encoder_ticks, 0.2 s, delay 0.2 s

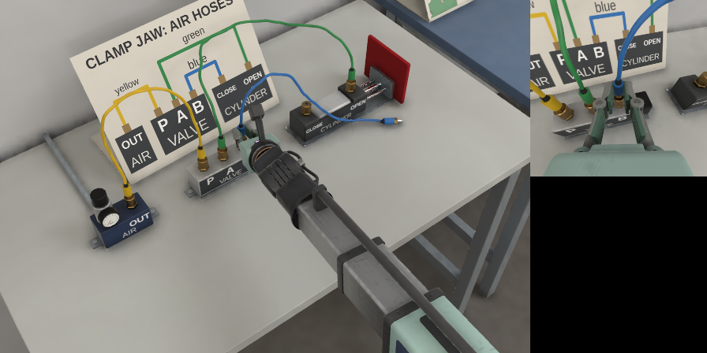R joints 36 82 110 119 -23 -14 -156, 757 -545 111, 69 -62 -36, -67 -74 0, 14. Torso joints 660. Base. Camera 275 304 1097, 30 -58 -76, -91 -42 -3
2461,2979,110,119,1792,1887,274,14,660,0,0,2048

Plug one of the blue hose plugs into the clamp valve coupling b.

2460,2973,112,121,1795,1881,272,0,659,0,0,2048
